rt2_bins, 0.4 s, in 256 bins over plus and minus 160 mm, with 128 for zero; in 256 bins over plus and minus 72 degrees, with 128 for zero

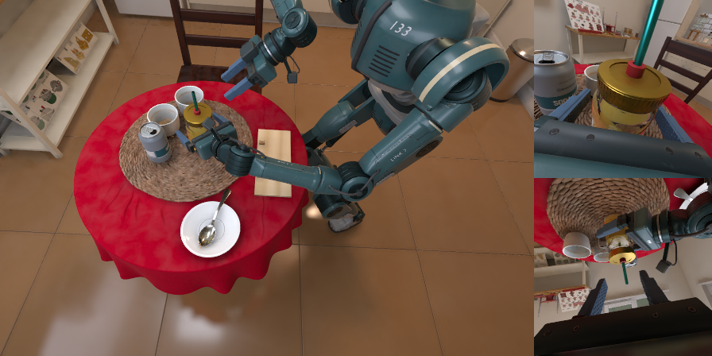R 504 -17 226, 75 -12 -65, 16 99 0, 57. L 594 -44 82, 30 -92 -27, -95 -31 -1, 108. Base. Camera 637 530 706, -23 -48 -85, -94 35 5

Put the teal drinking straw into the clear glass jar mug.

0 93 133 143 128 128 128 117 117 160 139 128 128 128 5 128 128 128
